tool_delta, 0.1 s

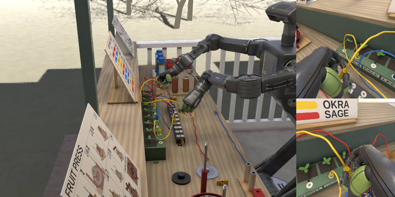R 66 696 1753, -30 89 -34, -75 0 66, 1, tips 18 36 105, 19 59 107, 6 45 62, -10 43 56, -22 42 51. L 157 706 1461, -40 89 23, 51 1 86, 1, tips 18 -35 105, 18 -58 108, 7 -45 62, -10 -43 56, -22 -42 51. Base. Camera 886, -1 40 92, 100 2 0

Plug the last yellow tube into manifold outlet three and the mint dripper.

R531473532496512506499t503516491i503483489m500500500r499501499l501499500 L509551533504513492499t500491496i502511494m500500500r500500500l500500499 B500500500
